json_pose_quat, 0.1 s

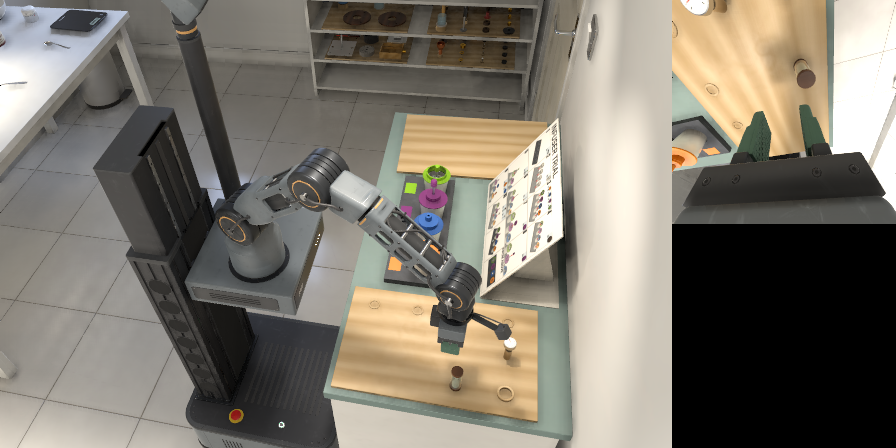R 567 -178 144, 0 -1 -100, -6 -100 1, 38. Base. Camera 566 -885 1268, -21 65 -73, 97 23 -8
{"arm": {"position": [0.567, -0.178, 0.144], "rotation": [0.003, 1.000, -0.031, 0.000], "gripper": 0.038}, "base": [0.000, 0.000, 0.000]}

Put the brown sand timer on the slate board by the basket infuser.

{"arm": {"position": [0.576, -0.213, 0.127], "rotation": [0.003, 0.999, -0.040, 0.000]}}
